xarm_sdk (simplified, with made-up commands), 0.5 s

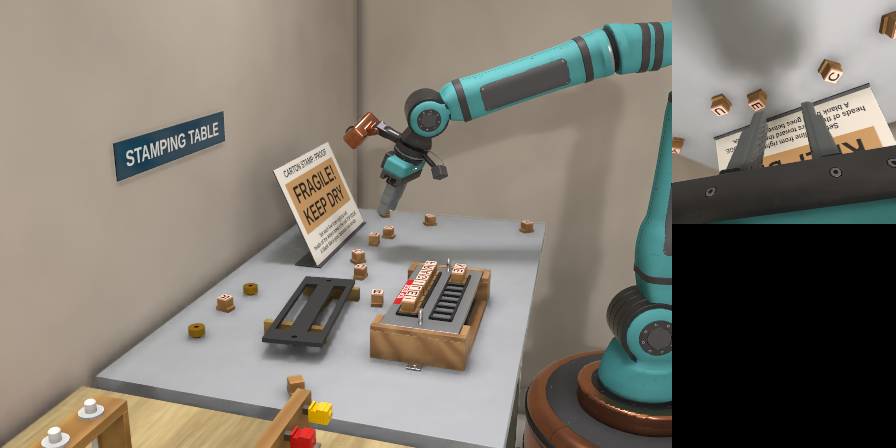R 623 -62 110, 33 -18 -93, 49 87 1, 37. Camera 715 1428 527, 1 -96 -29, -100 -1 -1
arm.set_servo_cartesian([623.4, -62.0, 110.3, 179.5, 22.0, 150.7])
arm.set_gripper_position(284)

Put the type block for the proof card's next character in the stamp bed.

arm.set_servo_cartesian([646.6, -132.1, 66.5, 179.8, 26.8, 164.0])
